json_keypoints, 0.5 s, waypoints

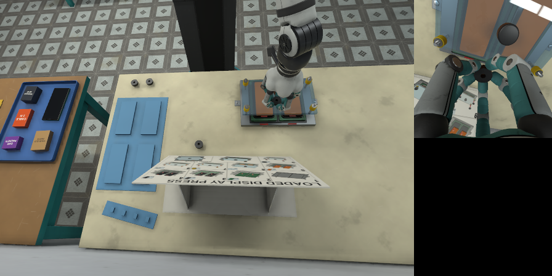R 538 261 117, 0 -1 -100, 59 81 0, 23, tips 0 -19 147, 20 -7 146, 12 16 146, -11 15 146, -19 -6 146. Base. Camera 930 109 739, -39 -10 -92, -3 99 -10
{"arm": {"points": [537.5, 261.8, 237.5, 524.9, 243.9, 117.6, 550.1, 278.4, 117.4], "thumb": [0.0, -19.2, 146.6], "index": [19.6, -7.1, 145.9], "middle": [11.7, 15.8, 146.4], "ring": [-11.4, 15.4, 146.4], "little": [-18.7, -6.1, 146.1]}, "base": [0.0, 0.0, 0.000]}

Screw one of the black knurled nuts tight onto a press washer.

{"arm": {"points": [516.9, 284.8, 243.9, 513.7, 270.9, 123.9, 520.8, 298.1, 123.9], "thumb": [0.0, -7.2, 140.6], "index": [5.2, -2.9, 138.3], "middle": [1.9, 3.1, 137.7], "ring": [-1.2, 3.7, 138.4], "little": [-4.7, -5.1, 139.1]}}
